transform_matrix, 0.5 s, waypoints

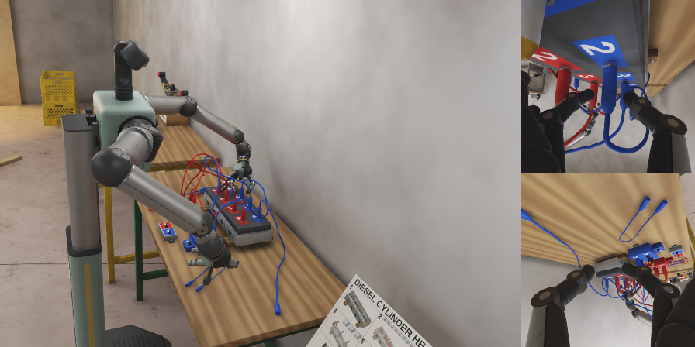R 282 -477 180, 40 56 -73, -80 60 1, 34, tips 0 -26 144, 23 102 129, 0 25 146, -23 103 129. L 596 96 155, -31 -74 -60, 92 -39 0, 36, tips 0 29 144, 23 -94 135, 0 -25 146, -23 -94 135. Base. Camera -190 -1623 1026, 42 82 -38, 90 -42 9
right matrix: -0.442 -0.802 0.402 0.282 -0.577 0.597 0.557 -0.477 -0.686 0.014 -0.727 0.180; gripper: 0.034; thumb: 0.000 -0.026 0.144; index: 0.023 0.102 0.129; middle: 0.000 0.025 0.146; ring: -0.023 0.103 0.129
left matrix: 0.234 0.922 -0.309 0.596 0.547 -0.388 -0.742 0.096 -0.804 0.004 -0.595 0.155; gripper: 0.036; thumb: 0.000 0.029 0.144; index: 0.023 -0.094 0.135; middle: 0.000 -0.025 0.146; ring: -0.023 -0.094 0.135
base: 0.000 0.000 0.000

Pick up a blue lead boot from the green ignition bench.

right index: 0.023 0.103 0.129; middle: 0.000 0.025 0.147; ring: -0.023 0.104 0.129
left matrix: 0.037 0.982 -0.188 0.658 0.655 -0.166 -0.738 0.189 -0.755 -0.095 -0.649 0.265; gripper: 0.034; thumb: 0.000 0.026 0.144; index: 0.023 -0.103 0.129; ring: -0.023 -0.103 0.129
